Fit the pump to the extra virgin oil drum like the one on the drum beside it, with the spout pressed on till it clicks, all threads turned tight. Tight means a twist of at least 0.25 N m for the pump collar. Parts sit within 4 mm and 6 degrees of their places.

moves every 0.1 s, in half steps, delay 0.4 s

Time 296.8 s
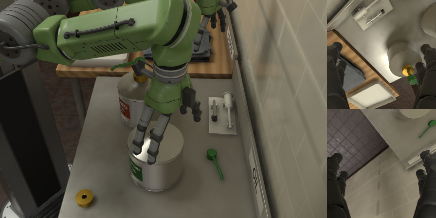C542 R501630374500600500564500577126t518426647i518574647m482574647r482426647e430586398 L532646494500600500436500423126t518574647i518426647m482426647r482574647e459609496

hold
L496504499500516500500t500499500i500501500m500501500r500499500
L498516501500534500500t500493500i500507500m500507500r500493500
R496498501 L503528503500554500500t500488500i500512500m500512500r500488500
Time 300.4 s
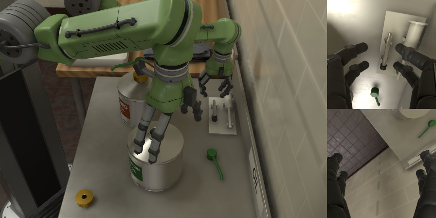C542 R502630375500600500564500577126t518426647i518574647m482574647r482426647e430585398 L545708500493600500600507501045t518531646i518469646m482469646r482531646e472642498

hold
hold
hold
L494496500
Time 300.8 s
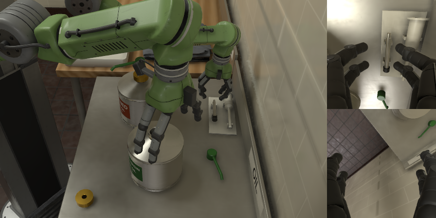C542 R502630375500600500564500577126t518426647i518574647m482574647r482426647e430585398 L545710500493600501599507492045t518531646i518469646m482469646r482531646e472642498

hold
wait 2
L498498501
L498502501
L499508503
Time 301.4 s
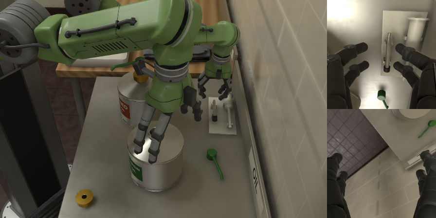C542 R502630375500600500564500577126t518426647i518574647m482574647r482426647e430585398 L544710500493600501599507492045t518531646i518469646m482469646r482531646e471643498

L499510503500502500500
L501508502
L500506500
L498508501499500498500
L496510499
